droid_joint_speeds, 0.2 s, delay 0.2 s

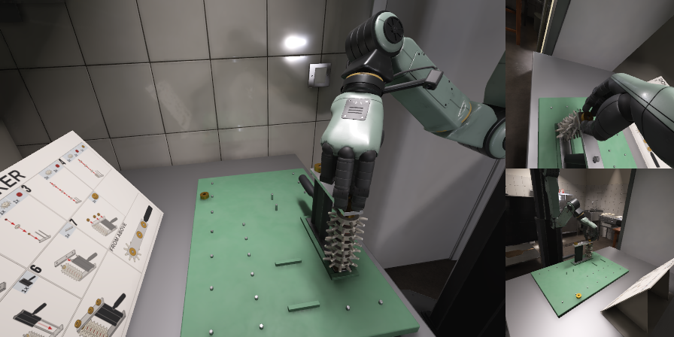R joints -5 2 125 30 -102 -42, 470 144 190, -1 0 -100, 50 86 -1, 18, tips 19 37 148, 31 74 149, 8 76 150, -13 49 75. Torso joints 816. Base. Camera 631 481 422, 2 -89 -46, -100 0 -4

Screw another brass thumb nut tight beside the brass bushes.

[-0.47, -0.21, 0.21, -1.04, 0.32, 1.42, 0.98, 0.003, 0.005, -0.003, -0.001, -0.005, 0.000, 0.001, -0.005, 0.000, 0.000, 0.006, -0.014, 0.000, 0.000, 0.000, 0.00]
